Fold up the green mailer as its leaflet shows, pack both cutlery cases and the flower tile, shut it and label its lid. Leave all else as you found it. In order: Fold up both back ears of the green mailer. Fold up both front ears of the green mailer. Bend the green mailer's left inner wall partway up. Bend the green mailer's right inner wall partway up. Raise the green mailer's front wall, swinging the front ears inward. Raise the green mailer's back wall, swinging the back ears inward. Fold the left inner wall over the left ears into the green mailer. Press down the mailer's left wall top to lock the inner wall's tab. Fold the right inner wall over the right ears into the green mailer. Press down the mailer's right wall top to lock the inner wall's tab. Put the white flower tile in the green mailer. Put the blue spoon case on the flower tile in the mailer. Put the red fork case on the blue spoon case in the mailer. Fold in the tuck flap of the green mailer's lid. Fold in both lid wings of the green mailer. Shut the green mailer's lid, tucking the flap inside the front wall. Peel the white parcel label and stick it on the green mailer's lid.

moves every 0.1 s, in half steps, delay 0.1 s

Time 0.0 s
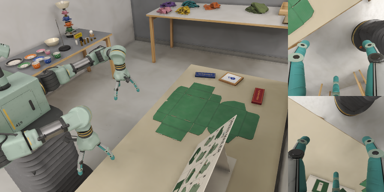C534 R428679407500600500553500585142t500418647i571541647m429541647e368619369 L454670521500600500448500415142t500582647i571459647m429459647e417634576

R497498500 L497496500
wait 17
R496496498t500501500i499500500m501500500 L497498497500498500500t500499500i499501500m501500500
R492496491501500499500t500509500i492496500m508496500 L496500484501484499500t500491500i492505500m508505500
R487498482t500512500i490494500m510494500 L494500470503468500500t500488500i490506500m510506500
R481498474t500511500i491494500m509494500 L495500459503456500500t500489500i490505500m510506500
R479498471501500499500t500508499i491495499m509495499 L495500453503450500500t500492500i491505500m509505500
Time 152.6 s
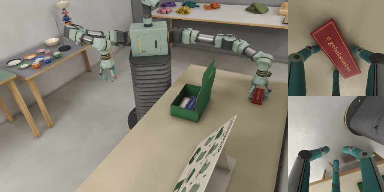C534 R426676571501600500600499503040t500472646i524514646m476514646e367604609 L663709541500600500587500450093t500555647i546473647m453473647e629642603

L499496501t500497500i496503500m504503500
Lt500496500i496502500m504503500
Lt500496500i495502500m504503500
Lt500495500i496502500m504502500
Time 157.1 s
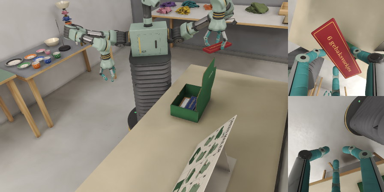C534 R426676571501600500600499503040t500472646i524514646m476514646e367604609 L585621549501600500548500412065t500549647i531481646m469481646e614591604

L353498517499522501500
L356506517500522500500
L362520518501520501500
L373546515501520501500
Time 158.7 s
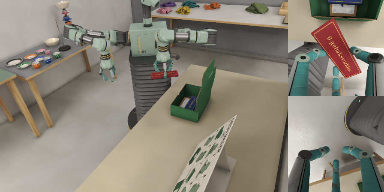C534 R426676571501600500600499503040t500472646i524514646m476514646e367604609 L511670557500600500501500400065t500549647i531481646m468481646e580619564

hold
L488512505
L500500503500502500500
hold
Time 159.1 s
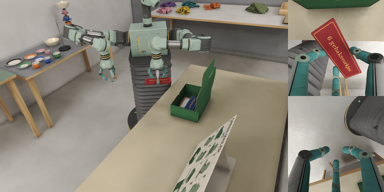C534 R425676571501600500600499503040t500472646i524514646m476514646e367604609 L506676557500600500497500400065t500549647i531481646m468481646e576623561

hold
hold
B500499502
B502495508
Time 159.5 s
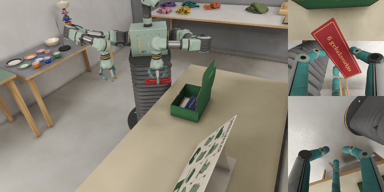C534 R425676571501600500600499504040t500472646i524514646m476514646e367604609 L506676557500600500497500400065t500549647i531481646m468481646e575623561

B503490518
B505484528
B507478538
B510472546
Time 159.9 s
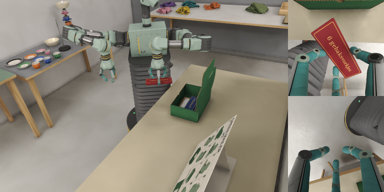C534 R427676565501600500599499510040t500472646i524514646m476514646e365604599 L508676557500600500504500400065t500549647i531481646m468481646e576623566

B511468555
B513464563
B514460570
B516457576
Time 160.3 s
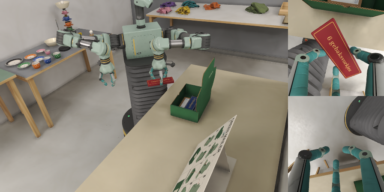C534 R428676552501600500597499524040t500472646i524514646m476514646e363604573 L510676555500600500518500402065t500549647i531481646m468481646e577623575

B517455580
B519452584
B519450587
B520449589
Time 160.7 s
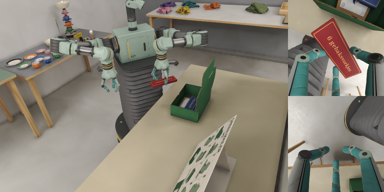C534 R436676532501600500589499545040t500472646i524514646m476514646e368604538 L515676554500600500539500408065t500549647i531481646m468481646e575623589

B520450590
B520450589
B519451587
B518452583
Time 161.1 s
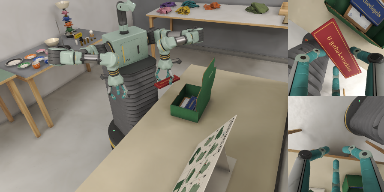C534 R451676511501600501573499568040t500472646i524514646m476514646e382604502 L521676554500600500563500422065t500549647i531481646m468481646e570623603

B517455580
B515458575
B514461569
B512465561
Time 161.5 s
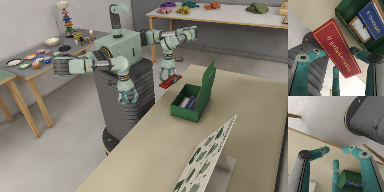C534 R466676499501600501557499582040t500472646i524514646m476514646e400604475 L525676555500600500578500437065t500549647i531481646m468481646e564623613

B511469553
L500496503 B509474545
B507479536
B505485527
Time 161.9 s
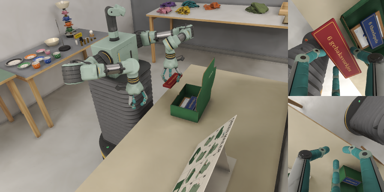C534 R475676493501600501547499588040t500472646i524514646m476514646e414604461 L527676556500600500585500447065t500549647i531481646m468481646e558623619

B503491516
hold
hold
hold
